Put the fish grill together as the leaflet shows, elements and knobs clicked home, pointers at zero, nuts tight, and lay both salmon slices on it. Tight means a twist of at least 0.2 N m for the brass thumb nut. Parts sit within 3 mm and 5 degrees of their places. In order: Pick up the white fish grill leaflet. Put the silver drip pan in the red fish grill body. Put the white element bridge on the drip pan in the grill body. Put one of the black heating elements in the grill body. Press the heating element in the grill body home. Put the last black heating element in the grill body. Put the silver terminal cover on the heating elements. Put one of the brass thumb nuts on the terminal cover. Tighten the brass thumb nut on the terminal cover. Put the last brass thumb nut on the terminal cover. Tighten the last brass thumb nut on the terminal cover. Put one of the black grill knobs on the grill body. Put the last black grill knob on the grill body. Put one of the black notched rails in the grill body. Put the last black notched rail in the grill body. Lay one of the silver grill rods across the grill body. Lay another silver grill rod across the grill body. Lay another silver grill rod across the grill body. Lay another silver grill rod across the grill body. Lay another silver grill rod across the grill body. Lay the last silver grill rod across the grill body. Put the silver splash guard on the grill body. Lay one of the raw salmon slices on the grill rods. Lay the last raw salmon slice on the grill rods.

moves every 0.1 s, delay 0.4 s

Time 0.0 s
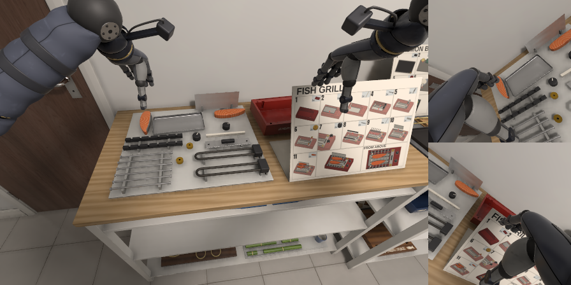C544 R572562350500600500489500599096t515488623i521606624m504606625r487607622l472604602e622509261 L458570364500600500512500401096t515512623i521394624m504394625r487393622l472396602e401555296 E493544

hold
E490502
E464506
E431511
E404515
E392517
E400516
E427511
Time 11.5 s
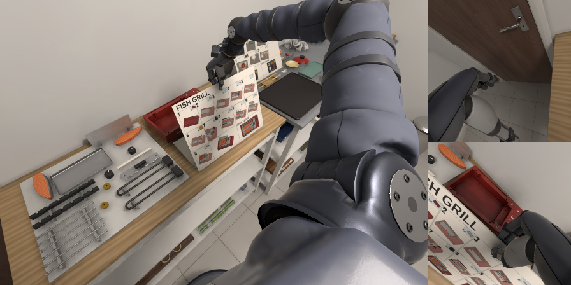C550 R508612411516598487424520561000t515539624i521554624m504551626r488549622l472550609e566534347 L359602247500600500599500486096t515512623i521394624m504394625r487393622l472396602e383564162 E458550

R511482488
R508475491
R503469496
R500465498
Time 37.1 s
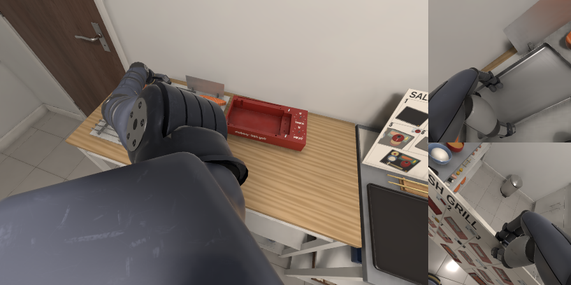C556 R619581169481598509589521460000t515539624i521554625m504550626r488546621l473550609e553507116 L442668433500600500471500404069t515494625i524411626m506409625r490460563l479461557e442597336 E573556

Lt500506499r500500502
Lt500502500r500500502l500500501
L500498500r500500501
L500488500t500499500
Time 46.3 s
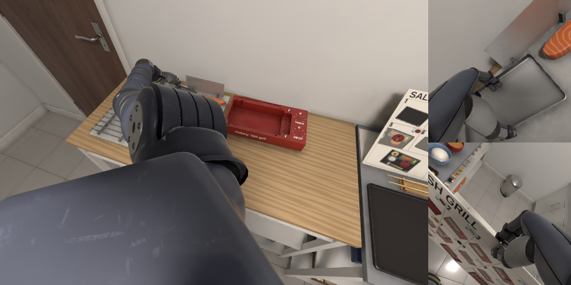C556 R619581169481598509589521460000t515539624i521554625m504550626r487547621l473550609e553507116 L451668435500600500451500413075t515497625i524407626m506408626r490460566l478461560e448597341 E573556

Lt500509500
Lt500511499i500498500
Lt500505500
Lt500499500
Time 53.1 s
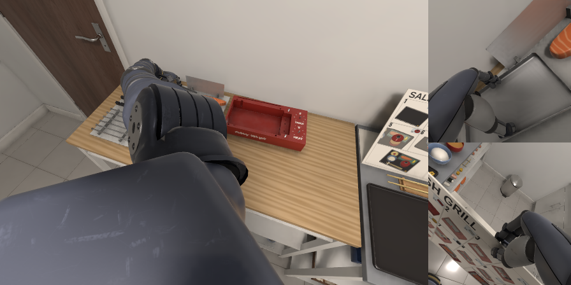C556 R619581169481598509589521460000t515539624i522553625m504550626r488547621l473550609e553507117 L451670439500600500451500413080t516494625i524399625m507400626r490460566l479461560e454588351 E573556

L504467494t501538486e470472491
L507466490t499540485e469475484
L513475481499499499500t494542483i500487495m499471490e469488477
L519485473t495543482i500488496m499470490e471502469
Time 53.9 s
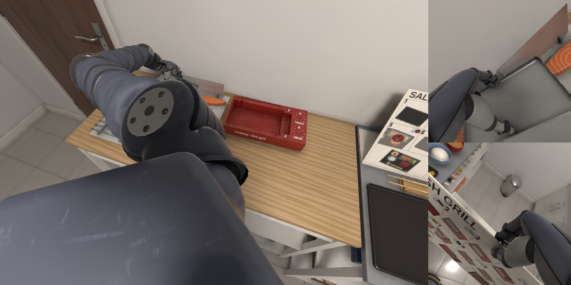C556 R619581169481598508589521460000t515539624i522553625m504550626r488547621l473550609e553507116 L455653432500600499452499412081t511496627i523400625m506400626r490460566l479461560e434573342 E573556

L549499473500497500500i501494499m500465489e506537483
L549498476500497500500t502543481m499465488e515544486
L549498478500497500500i500495499m499464488e520540492
L550498478500497500500t503542482e519527500
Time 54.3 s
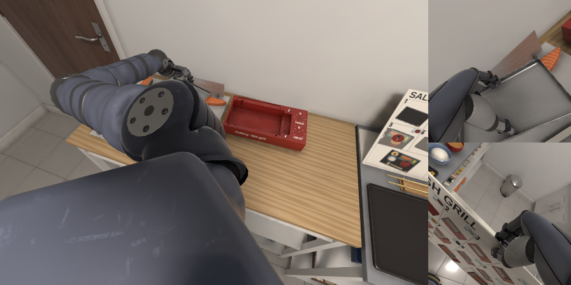C556 R619581169481598508589521460000t515539624i522553625m504550626r488547621l473550609e553507116 L472650419500600500455500411081t513496627i523400626m506401626r490460566l479461560e426578330 E573556

L551498478499498500500
L551497479499498500500t504542482
Rt500515495m500495497r500499499 L551497479500497500500
L550498479500497500500
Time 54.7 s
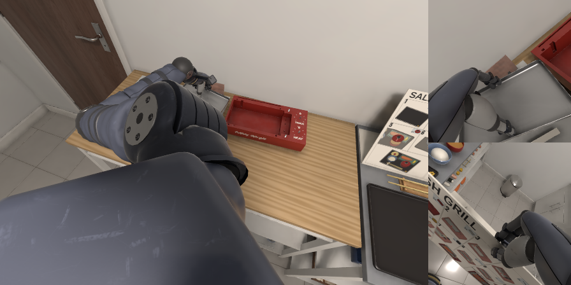C556 R619581169481598508589521460000t515539624i522553625m504550626r488547621l473550609e553507116 L494649408500600500460500408081t512497627i524401626m507401626r490460566l479461560e432596324 E573556

L551498480500497500500t504542482
L551497481500498499500
L550499482500498499500m498463488
L548504482499497500500
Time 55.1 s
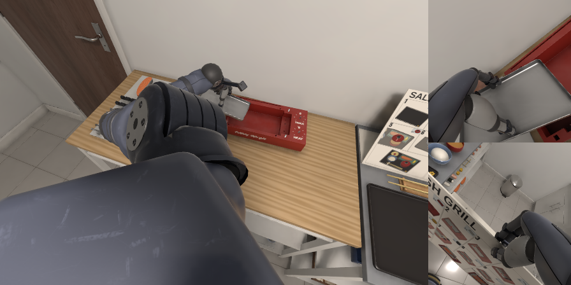C556 R619581169481598508589521460000t515539624i522553625m504550626r488547621l473550609e553507116 L516649399500600500464500407081t514497627i524401626m507401626r490460566l479461560e441603328 E573556

L539510486t504542482
L522517492500499500500i499495499e518508502
L508517496t505542482e506505498
L501508498
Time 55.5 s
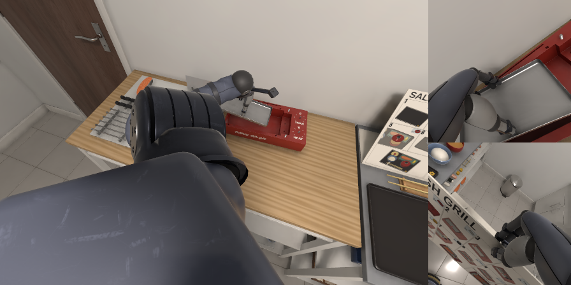C556 R619581169481598508589521460000t515539625i522554625m504550626r487548621l473550609e553507116 L539648390500600500468500405081t514497627i524401626m506401626r490460566l479461560e454609334 E573556

L499501499i500494498
Lt505542482
Li500493498
Lt506542482i500493498
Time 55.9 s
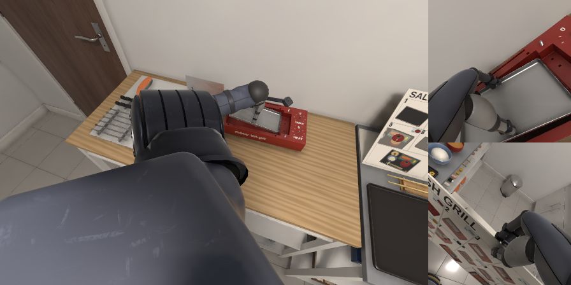C556 R619581169481598508589521460000t515539625i522554625m504550626r487548621l473550609e553507116 L548655387500600500470500405081t515497627i523402627m506402626r490460566l479461560e464613336 E573556

L500501501
Rm501494497r500499500 L501503503500499500500i500492497
L502506504500498500500i500491497
L502508504501498499500i501490497
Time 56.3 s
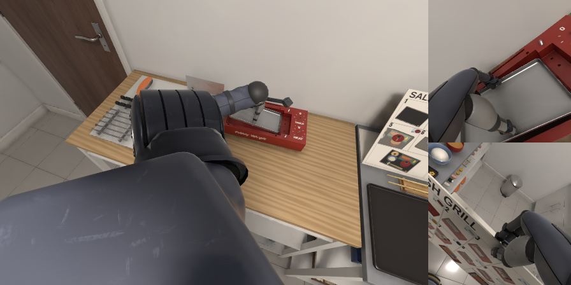C556 R619581169481598509589521460000t515539625i522554625m504550626r487548621l473550609e553507116 L548655387500600500470500405081t515497627i523401626m506402626r490460566l479461560e464613336 E573556

L501511503501498499500t504543482i501489496
L500514501500499500500t505543481i501488496
L500515500t505544481i501488496
L500515499t505544480i501487495
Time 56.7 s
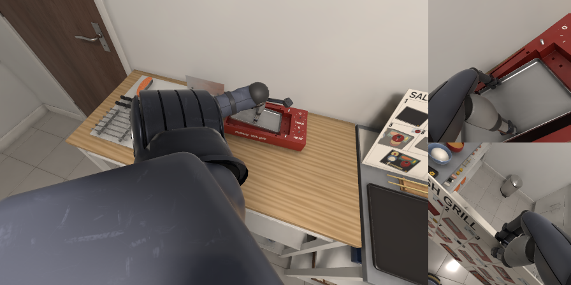C556 R619581169481598508589521460000t515539625i522553625m505550626r487548621l473550609e553507116 L548657388500600500472500404080t516497627i523402627m506402626r490460566l479461560e465614336 E573556

L500515500
L499515500i501486494
L499512500t500516495i501499498m500493498
L499506499t499504497i501506499m500501499
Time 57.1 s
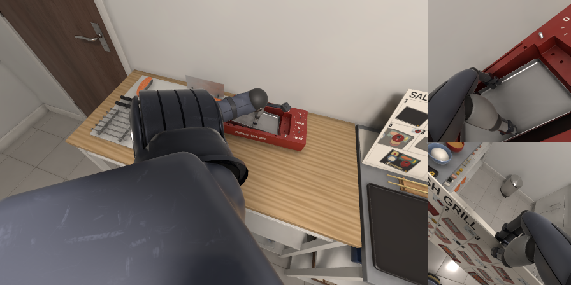C556 R619581169481598509589521460000t515539625i522553625m505550626r487548622l473550609e553507116 L549663389500600500473500404080t517496627i523400626m506401626r490460566l479461560e466616334 E573556

L499504499t498502497i500508499m500503499
Li500504500m500505500
Lt499502500m500502501
Lt500488500i500507500m500508500r500500499l500500499
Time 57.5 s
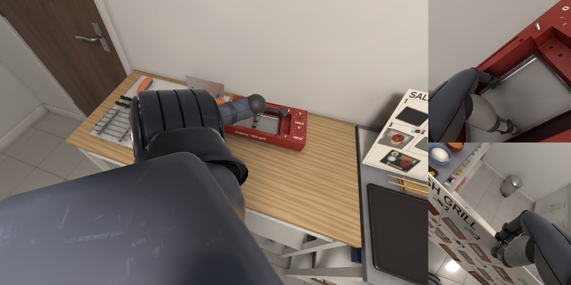C556 R619581169481598509589521460000t515539625i522553625m505550626r487548622l473550609e553507116 L549669389501600501473501404080t517497626i524402626m506402625r490460566l479461560e467617332 E573556

Lt501477499i499513500m500513499r500500497l500500497
L500500500t500481499i499510500m500511499l501500497
L502500500500502500500t499509500i500496500m500499501r500500501l500500501
L503499499500503500500t499520500i501490500m500492501l500500502
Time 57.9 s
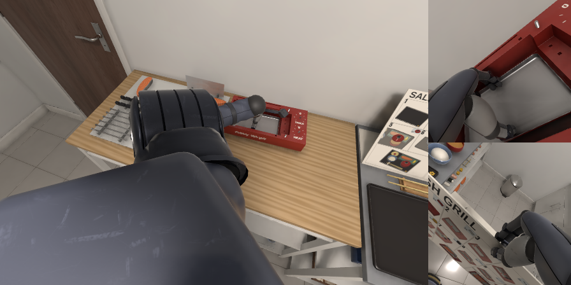C556 R619581169481598508589521460000t515539625i522553625m505550626r487548622l473550609e553507116 L549669389500600500473501404076t515497624i524407626m506405625r490460566l479461560e467617332 E573556

Rm500495498 Li501490500
Li500497500
Lt500502500
hold
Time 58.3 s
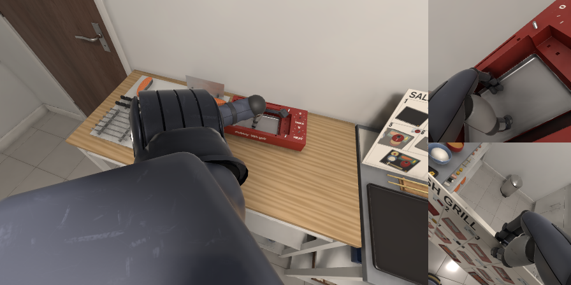C556 R619581169481598509589521460000t515539625i522553625m505550626r487548622l473550609e553507116 L549669389500600500471500404058t515486625i523414626m506414625r490460565l479461558e467617332 E573556

hold
hold
L499500500
hold
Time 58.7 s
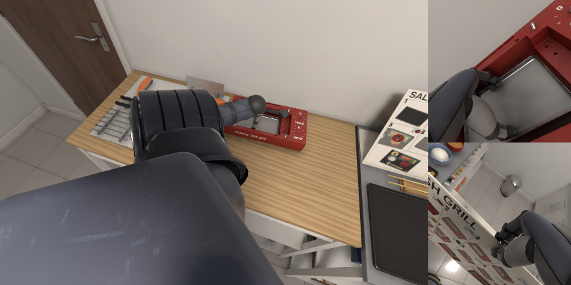C556 R619581169481598509589521460000t515539625i522554625m505551627r487548622l473550609e553507116 L549669388500600500470500405075t515498624i523408626m506408625r490460566l478461559e467617332 E573556

hold
Lt500501500i500499500m500499500
L500501500t500511500i500490500m500490500
Lt500514499i500489500m500488500
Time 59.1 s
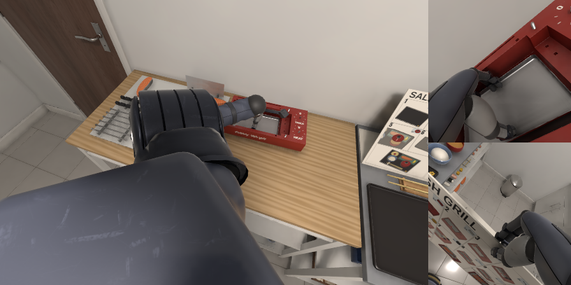C556 R619581169481598508589521460000t515539625i522554625m505550627r487548622l473550609e553507116 L549669388500600500470500405075t515498624i523408626m506408625r490460566l478461559e467617332 E573556

Lt500515497i500492499
Lt501518494i500491497m500488499
Lt501520494i501491497m500486499
Lt501522493i501489497m500484499
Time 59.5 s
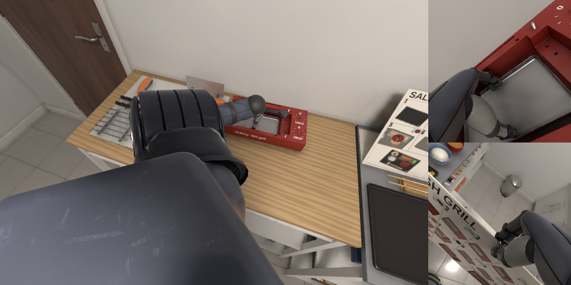C556 R619581169481598509589521460000t515539625i522554625m505550627r487548622l473550609e553507116 L549669388500600500470500405079t515499626i523404627m506407626r490460566l478461559e467617332 E573556

Lt501523493i501488496m500483498
Lt502523493i501487495m500481497
Li501486495m500480496
Lt503524493i501485495m500479496
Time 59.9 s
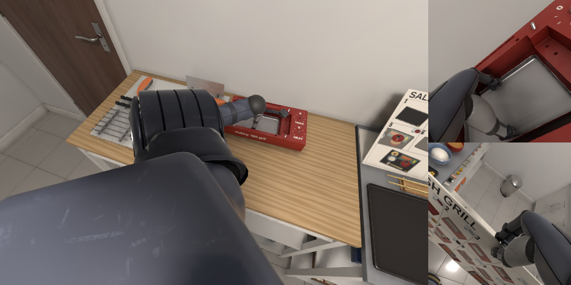C556 R619581169481598509589521460000t515539625i522554625m505550627r487548622l473550609e553507116 L549669388500600500470500405079t515498625i523403627m506406626r490460566l478461559e467617332 E573556

L499502501m500478496
L498503502499500500500t504526493i501486495m500478495
L497503502498500500500t500512500i500497499m500495499
Lt498504500i500503500m499502500
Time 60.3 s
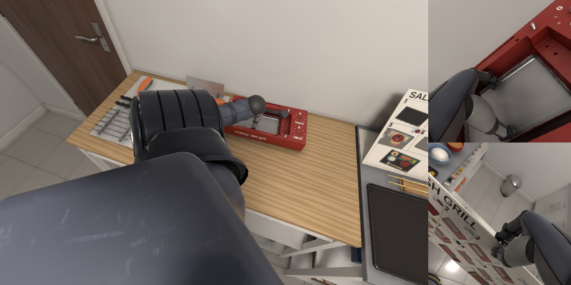C556 R619581169481598509589521460000t515539625i522554625m505550627r487548622l473550609e553507116 L549669389500600501470501405079t516497625i524402626m506403626r490460566l478461559e467617332 E573556

L498502502t498503499i499505500m499504500
Lt498505498i500505500m499505500
Lt499502499i500505500m500504500
Lt499496500
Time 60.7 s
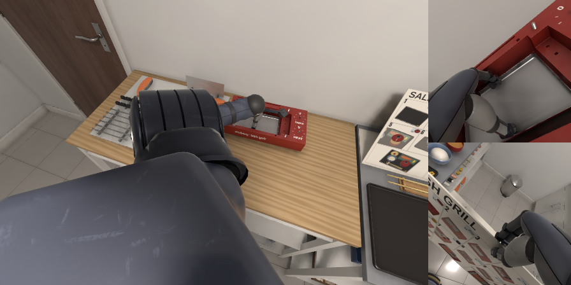C556 R619581169481598509589521460000t515539625i522554625m505550627r487548622l473550609e553507117 L549669389501600500470500405079t517496626i524401625m507402625r490460566l478461559e467617333 E573556

Lt500481500i499509501m500510500r500500498l501500498
L500501499t501473498i499513501m500514499r500500497
Rm500494497r501498499 L501501499500500500500t500506500i500499500m500501500r500500501l500500501
L502502499m500494500r500500502l500500502
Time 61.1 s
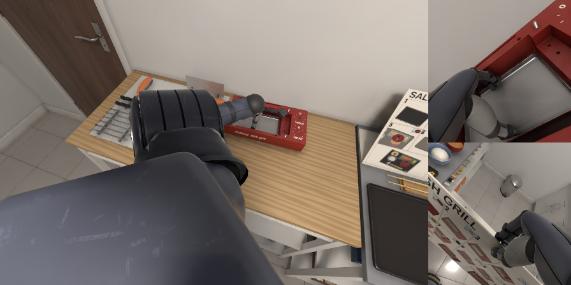C556 R619581169481598508589521460000t515539625i522554625m505550627r487548622l473550609e553507116 L548669389500600499470500405076t516498625i524407625m506406625r490460566l478461559e467617332 E573556

Lt499519500i501492499
Lt499511499i500497499
L500500500t500504499
Li500501500m500497501
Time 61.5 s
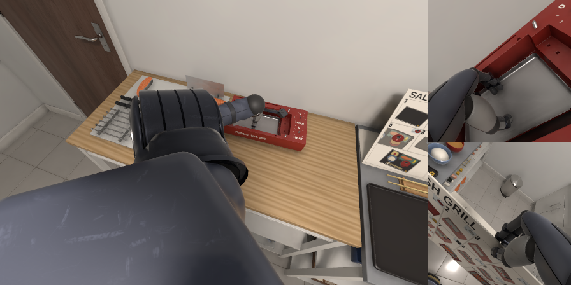C556 R619581169481598509589521460000t515539625i522554625m505550626r488548621l473550609e553507116 L549669389501600500470500405056t516485625i523413626m506414625r490460565l479461559e467617332 E573556

hold
hold
Lm500498500
hold
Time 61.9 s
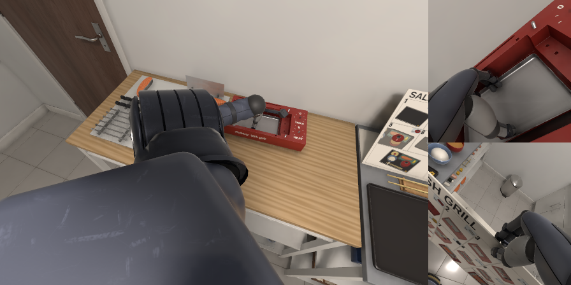C556 R619581169481598509589521460000t515539625i522554625m505550626r488547621l473550609e553507116 L549669389500600500470500405073t515497625i523408625m506410625r490460566l479461560e467617332 E573556

Lt500503500
L500501500500500500500
hold
hold
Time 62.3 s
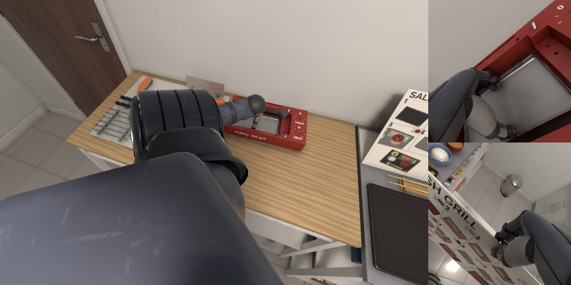C556 R619581169481598509589521460000t515539625i522554625m505550626r488547621l473550609e553507116 L549669389500600500470500405074t515497624i524409625m506408625r490460566l479461560e467617332 E573556

L500501500500500500500t500509499i500494500m500492500
L500502500t500516498i500490501m500485500
Lt500517497m500484499
Lt500519495m500482499
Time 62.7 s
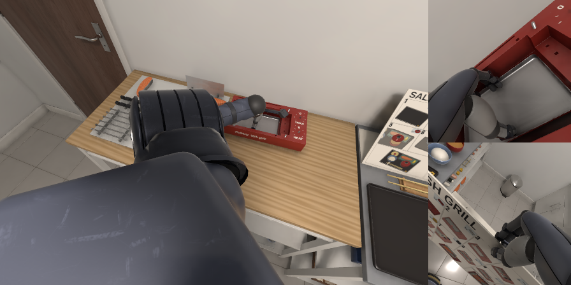C556 R619581169481598509589521460000t515539625i522554625m505550626r488547621l473550609e553507116 L549669389500600500470500405075t515498625i524409625m506408625r490460566l479461560e467617332 E573556

Lt501522493i500492498m500481498
Lt501523492i500491497m500480497
Lt501523494i500490497m500478497
Lt502523494i500489496m500477496
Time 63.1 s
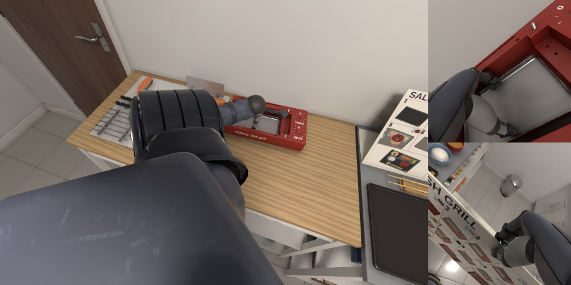C556 R619581169481598509589521460000t515539625i522554625m505550626r488547621l473550609e553507117 L549669389500600500470500404079t515498626i524403627m506405626r490460566l479461560e467617333 E573556

Lt504524494i500488496m500476495
Lt503525494i501487496m501475495
Rr500499500 Lt503526493i501487496m501474494
L499503502t503527493i501487496m500474494
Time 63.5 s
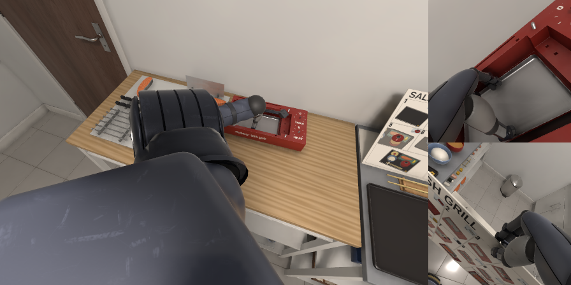C556 R619581169481598509589521460000t515539625i522554625m505550626r488547621l473550609e553507117 L549669389501600501470501404079t514497625i523402627m506404626r490460566l479461560e467617332 E573556

L498502502t501517497i500495498m500488497
L498502502t500506499i500507500m499499499
Lt499504498i500508499m499502499
L498501501i500508499m499504500
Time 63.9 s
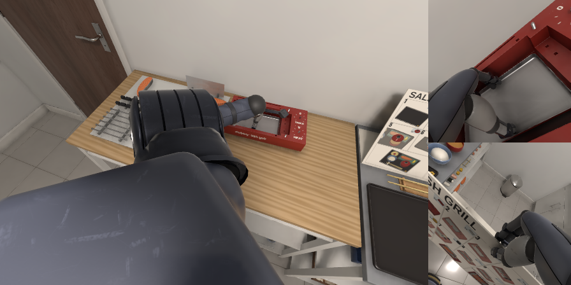C556 R619581169481598509589521460000t515539625i522554625m505550626r488547622l473550609e553507117 L549669389500600500470500405080t516495626i524400626m507401626r490460566l479461560e467617333 E573556

Lt499502499i500501499m500505500
Lt499497500i500501500m500503500
Lt500484500i500508500m500508499r500500498l500500498
Lt500479500i499511501m500510500l501500498
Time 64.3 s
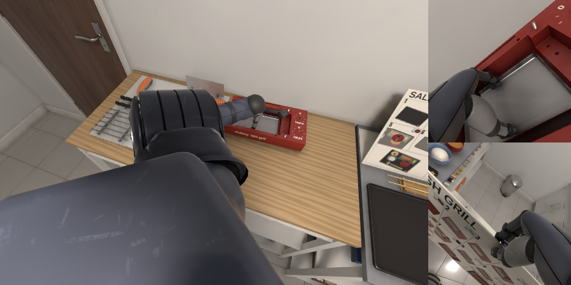C556 R619581169481598509589521460000t515539625i522554625m505550626r488547622l473550609e553507116 L549669389500600500470500405076t516496625i524407626m507403625r490460566l479461560e467617332 E573556

Lt500491501i500504501m500504500r500500498
L500499500t500513502i500490501m500492501r500500501l500500501
L500499500t500527500i500485500m500483500
Lt500525498i500484499m500485500l500500502
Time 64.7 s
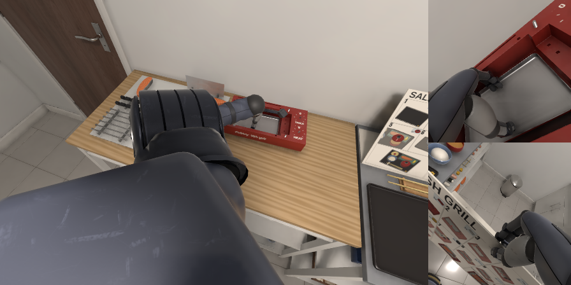C556 R619581169481598509589521460000t515539625i522554625m505550626r488547622l473550609e553507116 L548669389500600500470500405055t516484624i523415626m506412625r490460565l479461558e467617332 E573556

Lt500515497r500500501
Lt500515496m500491499
Lt500518495i500494498m500490499
Lt500520495i501492498m500489499
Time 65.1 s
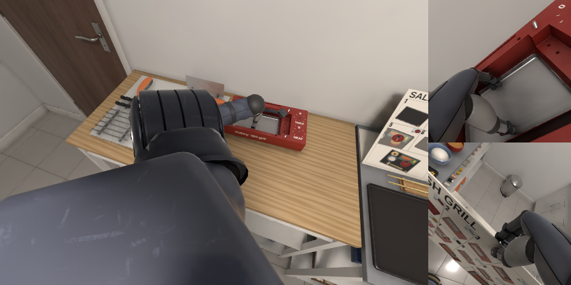C556 R619581169481598508589521460000t515539625i522554625m505550626r488547622l473550609e553507116 L548669389500600500470500405079t515497626i523403627m507404626r490460565l478461559e467617332 E573556

Lt500523494i501491497m500488498
Lt500524493i501490497m499486498
Lt500526491i501489496m499485498
L499501500t501527491i501487496m499483498
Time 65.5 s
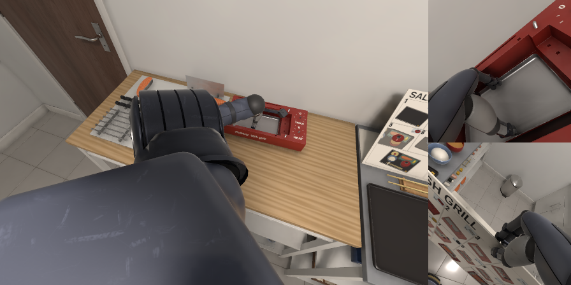C556 R619581169481598508589521460000t515539625i522554625m505550626r488547622l473550609e553507116 L549669389500600500470500405079t515497626i523402627m507404626r490460566l479461560e467617332 E573556

L498501501t501528491i501486495m499482497
L497501501t503529491i501485495m499481497
L497501501500499500500t501529491i501485494m499480496
Lt500530491i501484494m499479496
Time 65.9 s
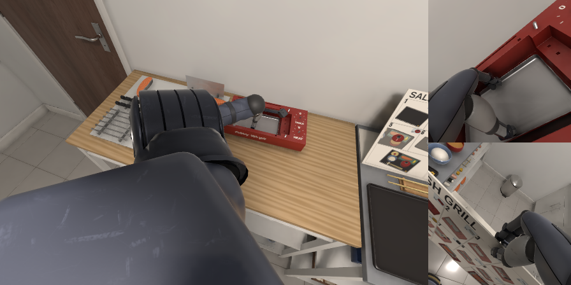C556 R619581169481598509589521460000t515539625i522554625m505550626r488547622l473550609e553507116 L549669389500600500470501405080t515498625i523403626m506404626r490460566l479461560e467617332 E573556

Li501483494m499478496
L500500500499500500500t500531490i501482493m499477495
Lt504532489i501481493m499476495
Lt504534489i501481493m499475495
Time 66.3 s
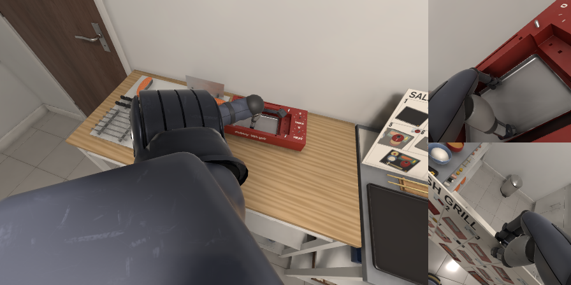C556 R619581169481598509589521460000t515539625i522554625m505550626r488547622l473550609e553507116 L548669389500600501471501404080t515497625i524402627m507403626r490460566l479461560e466617332 E573556

Li501481492m499475494
Lt502537487i501481492m499475494
Lt499517496i501498498m500495499
Lt499510497i500503499m500501499
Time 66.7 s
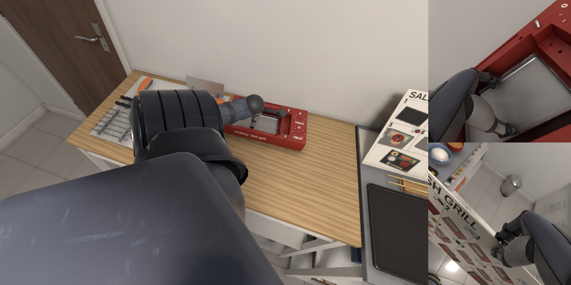C556 R619581169481598509589521460000t515539625i522554625m505550626r488547622l473550609e553507116 L548669389500600501471501404080t516495626i523400626m506401626r490460566l479461560e466617332 E573556

Lt499508497i500505500m500503499
Lt500504498i500507501m500504500
Lt500500499m500505500
Lt500492501i500507501m500506500r500500499l500500499
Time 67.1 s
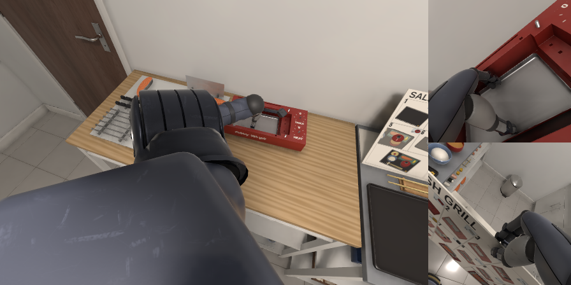C556 R619581169481598509589521460000t515539625i522554625m505550626r488547622l473550609e553507116 L548669389500600501471501404080t515497626i524401625m506402626r490460566l479461560e466617332 E573556

Lt501477500i499513500m500512499r500500497l500500497
Lt500501500i500500499m500501500r500500499l501500500
Li500496499m500497500r500500501l500500501
hold
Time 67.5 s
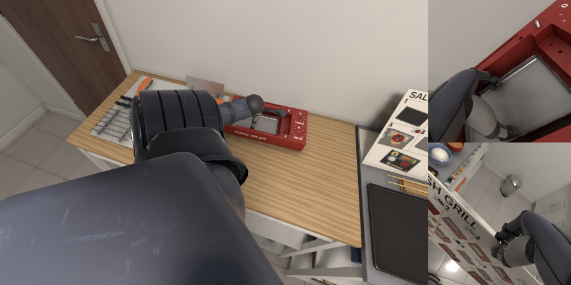C556 R619581169481598509589521460000t515539625i522554625m505550626r488547622l473550609e553507116 L548669389500600500471500404076t515498624i524408626m506407625r490460566l479461560e466617332 E573556

hold
hold
L500500502
L501500503
